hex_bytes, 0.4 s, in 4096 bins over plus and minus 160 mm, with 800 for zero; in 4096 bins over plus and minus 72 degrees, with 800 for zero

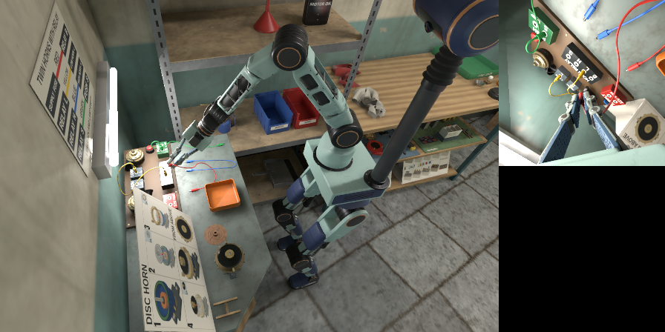R -261 869 751, -67 71 -24, 74 59 -32, 11. Base. Camera 1017, 3 76 65, 100 -4 0

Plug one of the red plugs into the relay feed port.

7CA7CF93581B80BB7FF5D800800800
